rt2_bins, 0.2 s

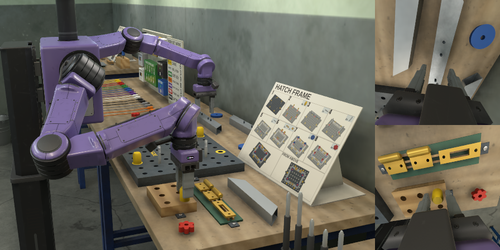R 298 -463 878, 0 0 -100, 4 -100 0, 40. L 636 331 878, 0 0 -100, 100 2 0, 55. Base. Camera -29 -1551 1384, 28 92 -27, 95 -30 -1

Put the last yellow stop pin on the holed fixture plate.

0 128 128 125 128 128 128 146 128 128 128 128 128 128 106 128 128 128
